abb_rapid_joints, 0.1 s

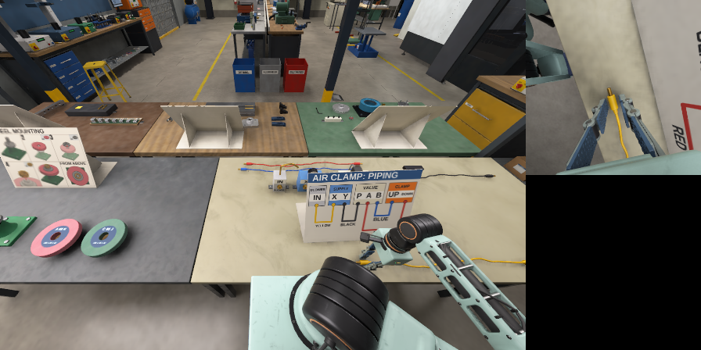R joints 127 98 80 138 -101 89 -78, 188 -254 22, -1 4 -100, 100 0 -1, 28. Torso joints 456. Base. Head 0 49. Camera -2 135 729, 66 0 -75, 0 -100 0
MoveAbsJ [126.9,97.6,79.5,138.1,-100.6,89.1,-77.8], vmax, fine, tool0;
g_MoveTo 27.6;
Set_torso [455.7];
Set_base [0.0,0.0,0.0];
Set_head [0.0,48.8];

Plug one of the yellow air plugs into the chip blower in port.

MoveAbsJ [126.9,97.9,78.9,137.7,-101.2,88.8,-78.0], vmax, fine, tool0;
g_MoveTo 0.0;
Set_base [0.0,-0.2,0.0];
Set_head [-0.1,48.7];
